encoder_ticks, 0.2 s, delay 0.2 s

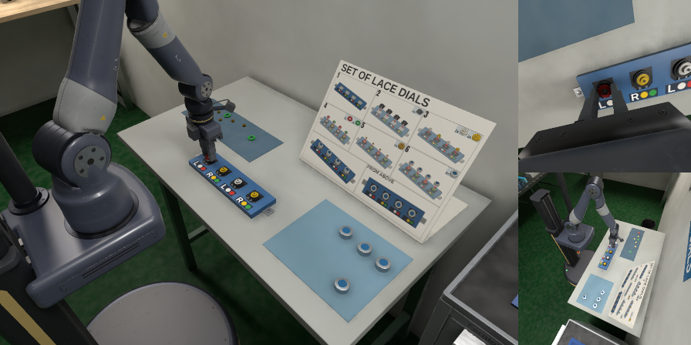R joints -14 41 111 1 28 13, 398 87 40, 0 0 -100, 1 -100 0, 25. Torso joints 525. Base. Camera -6 -703 710, 45 61 -65, 77 -63 -6
1886,2516,3310,2054,2362,2196,25,525,0,0,2048

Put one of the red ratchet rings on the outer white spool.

1888,2521,3310,2054,2357,2194,21,525,0,0,2048
